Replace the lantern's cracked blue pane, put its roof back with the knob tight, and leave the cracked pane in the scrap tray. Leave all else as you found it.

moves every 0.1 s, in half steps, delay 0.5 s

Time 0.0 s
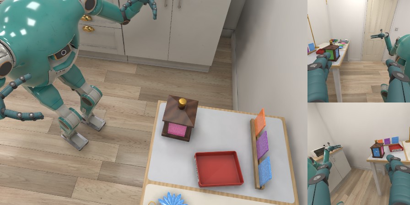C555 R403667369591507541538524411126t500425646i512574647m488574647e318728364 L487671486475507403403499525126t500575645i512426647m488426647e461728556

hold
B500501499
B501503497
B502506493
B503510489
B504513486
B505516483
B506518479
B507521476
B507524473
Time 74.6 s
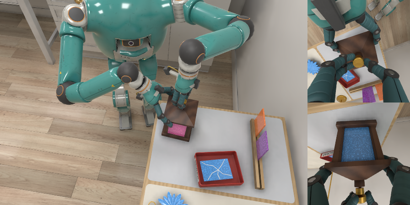C555 R521699376570570483525499597110t500434645i512559647m488563647e419699395 L528682375500600500559500581019t500519645i512484646m488483646e580645424

L497498499498378501500i500498500m500499500
L497498499498378501500m500499500
L499500498500378500500
L499500498501380502500e498484505
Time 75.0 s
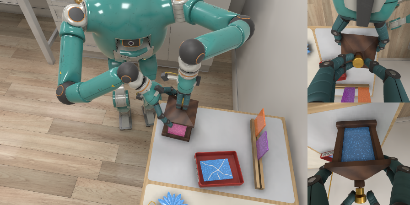C555 R521699376570570483525499597110t500434645i512559647m488563647e419699395 L528683375500600500512500599025t500522645i512480647m488480647e580645425

L499500498498378501500
L499498498498378501500
L500500500501378502500
L501500497501380502500e497482506
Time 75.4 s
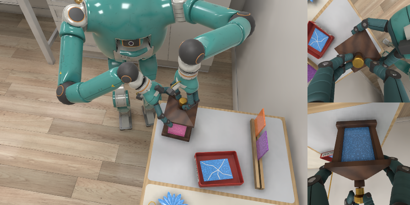C555 R521699376570570483525499597110t500434645i512559647m488563647e419699395 L528683375500600500430500572027t500523645i512479647m488479647e580642426

L501500497498378501500
L502498499498378501500
L502500499500378500500
L502500499500378500500
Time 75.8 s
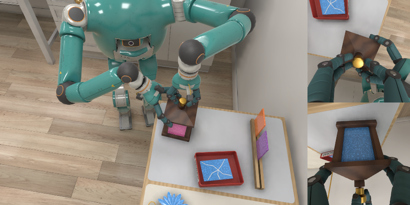C555 R521699376570570483525499597110t500434645i512559647m488563647e419699395 L528683374500600500402500479027t500523645i512478647m488479647e580639427

L500500500500380500500e499482510
L501500502499380503500
L503498501499378503500
L503500501501378502500
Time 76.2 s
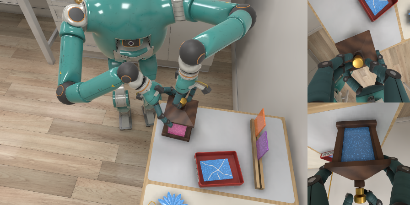C555 R521699376570570483525499597110t500434645i512559647m488563647e419699395 L528683374500600500455500411027t500523645i512478647m488478647e579635428

L501500502500380500500e493478508
L501500502500380500500
L498498501499378503500
L500500500499378503500
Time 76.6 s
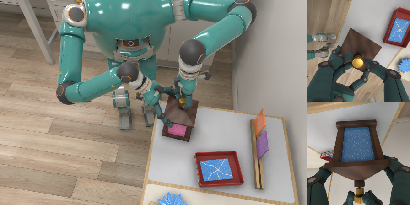C555 R521699376570570483525499597110t500434645i512559647m488563647e419699395 L528683374500600499531500405027t500523645i512478647m488478647e579633429

L501500502501380502500
L501500502500388500500e491478509
Rt500532502i500477503 L498500501500428500500
L498500501500474500500
